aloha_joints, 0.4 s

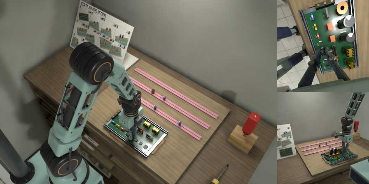R joints 14 23 12 135 -12 23 -82, 364 -18 64, 0 0 -100, 100 -1 0, 19. Torso joints 381. Base. Camera -132 -469 1170, 49 41 -77, 63 -77 0
[0.242, 0.401, 0.203, 2.358, -0.202, 0.398, -1.428, 0.14, 0.381, 0.000, 0.000, 0.000]

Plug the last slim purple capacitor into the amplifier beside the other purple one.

[0.274, 0.334, 0.247, 2.297, -0.158, 0.526, -1.463, 0.14, 0.381, 0.000, 0.000, 0.000]
